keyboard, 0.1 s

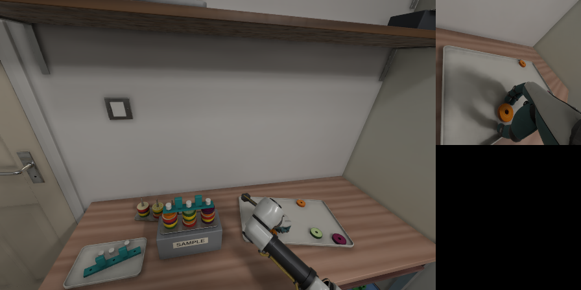R 235 602 457, 0 100 0, 74 0 67, 49, tips 15 15 124, 24 79 125, 6 78 125, -10 40 66, -21 39 59. Base. Camera 623, 2 44 90, 100 -4 0

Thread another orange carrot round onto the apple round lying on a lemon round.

> f1 x8 thumb 0 3 0 index 0 -3 0 middle 0 -2 0
